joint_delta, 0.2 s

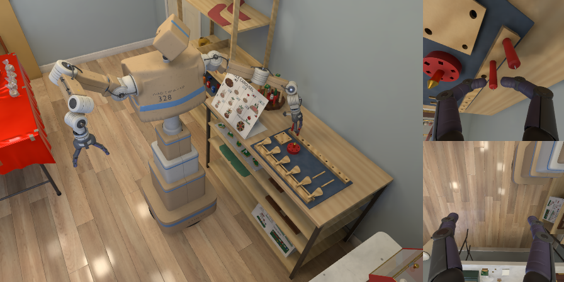R joints -6 132 1 104 -71 38 23, 288 -520 347, 0 0 -100, 0 100 0, 126, tips 0 -74 146, 0 74 147. L joints 57 56 -46 24 -56 -15 -18, 431 696 70, 32 19 -93, -51 86 0, 22, tips 0 20 130, 0 -19 130. Torso joints 568. Base. Camera 1348 -523 1417, -59 36 -72, 51 86 2

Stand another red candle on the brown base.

Ri500500500 L500500500500500500500490t500494500i500504500 B500500500
